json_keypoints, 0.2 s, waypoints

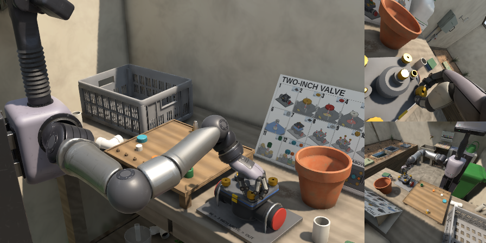R 444 -423 122, 0 2 -100, 55 -83 -1, 19, tips 12 24 104, 20 56 105, 5 56 105, -8 34 53. Base. Camera -179 -1133 768, 47 78 -42, 85 -53 -4
{"arm": {"points": [444.4, -424.7, 241.6, 433.7, -406.5, 121.9, 455.2, -439.2, 121.4], "thumb": [12.4, 24.3, 103.9], "index": [20.2, 55.7, 105.0], "middle": [5.1, 56.2, 105.0], "ring": [-8.2, 33.9, 53.4]}, "base": [0.0, 0.0, 0.000]}

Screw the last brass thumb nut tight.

{"arm": {"points": [444.6, -423.9, 241.7, 445.7, -411.3, 121.8, 445.0, -435.4, 121.7], "thumb": [13.8, 35.9, 100.6], "index": [19.4, 50.5, 103.4], "middle": [5.0, 49.8, 102.9], "ring": [-8.3, 33.8, 52.2]}, "base": [-0.1, 0.0, 0.000]}
